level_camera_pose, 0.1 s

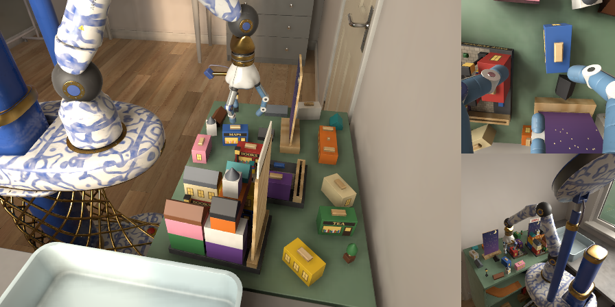R 27 508 787, 0 100 0, 58 0 81, 76, tips 0 -46 147, 39 23 146, -40 23 146. Base. Camera 649, -1 65 76, 100 1 0
R507627447500600500558500581076t500500500i500500500m500500500 B500500500

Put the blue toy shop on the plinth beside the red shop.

R504631453500600500530500596076
